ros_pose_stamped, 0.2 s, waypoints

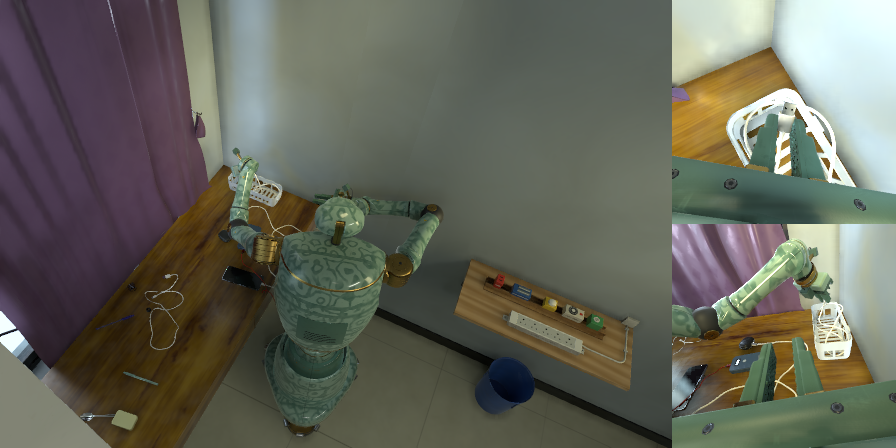R 473 100 488, 15 97 -18, 99 -15 2, 19. L 672 482 358, 52 32 -79, 52 -85 0, 14. Base. Camera -886 57 2120, 61 -3 -80, 11 -99 12
right_pose: {position: {x: 0.4730, y: 0.1000, z: 0.4884}, orientation: {x: -0.580, y: -0.505, z: -0.490, w: 0.412}}
right_gripper: {position: 0.0186}
left_pose: {position: {x: 0.6724, y: 0.4815, z: 0.3579}, orientation: {x: -0.911, y: -0.257, z: -0.312, w: 0.085}}
left_gripper: {position: 0.0144}
base: {forward: 0.0000, left: 0.0000, turn_left: 0.000}

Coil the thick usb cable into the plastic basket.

right_pose: {position: {x: 0.4727, y: 0.1000, z: 0.4878}, orientation: {x: -0.580, y: -0.505, z: -0.489, w: 0.412}}
left_pose: {position: {x: 0.6723, y: 0.4815, z: 0.3572}, orientation: {x: -0.911, y: -0.257, z: -0.312, w: 0.085}}
left_gripper: {position: 0.0049}
